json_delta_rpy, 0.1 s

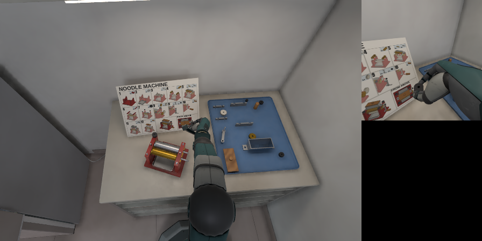R 532 -341 170, 65 10 -75, 17 -98 2, 10, tips 15 30 124, 15 65 125, 7 44 63. Base. Camera 155 -1 1012, 43 -30 -85, -56 -83 0

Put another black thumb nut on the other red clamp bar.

{"arm": {"position": {"x": -10.6, "y": 19.0, "z": 1.9}, "rotation": {"roll": -0.1, "pitch": 0.0, "yaw": 1.0}, "grip": 0.00}}
